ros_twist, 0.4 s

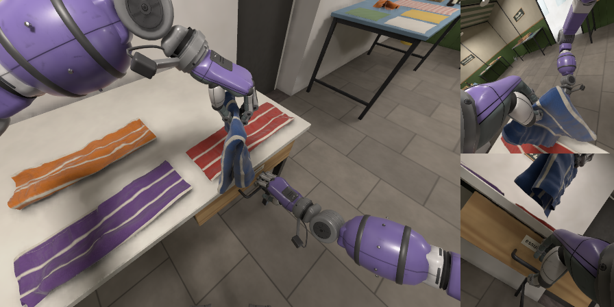R 453 -109 712, 47 40 -78, 60 50 62, 37, tips 15 21 124, 21 72 126, 4 73 125, -12 73 122. L 454 -10 1025, 0 -9 -100, 0 100 -9, 0, tips 16 -43 122, 21 -58 125, 4 -58 124, -13 -56 121. Base. Head 0 52. Camera 170 0 1279, 62 0 -79, 0 -100 0

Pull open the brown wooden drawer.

right_twist: {linear: {x: 0.026, y: 0.023, z: -0.045}, angular: {x: 0.00, y: 0.00, z: 0.00}}
right_gripper: {position: 0.037}
right_thumb: {thumb_x: 0.000, thumb_y: 0.000, thumb_z: 0.000}
right_index: {index_x: 0.000, index_y: 0.000, index_z: 0.000}
right_middle: {middle_x: 0.000, middle_y: 0.000, middle_z: 0.000}
right_ring: {ring_x: 0.000, ring_y: 0.000, ring_z: 0.000}
left_twist: {linear: {x: 0.000, y: 0.000, z: 0.000}, angular: {x: 0.00, y: 0.00, z: 0.00}}
left_gripper: {position: 0.000}
left_thumb: {thumb_x: 0.000, thumb_y: 0.000, thumb_z: 0.000}
left_index: {index_x: 0.000, index_y: 0.000, index_z: 0.000}
left_middle: {middle_x: 0.000, middle_y: 0.000, middle_z: 0.000}
left_ring: {ring_x: 0.000, ring_y: 0.000, ring_z: 0.000}
cmd_vel: {linear: {x: 0.000, y: 0.000}, angular: {z: 0.000}}
head: {pan: 0.00, tilt: 0.00}
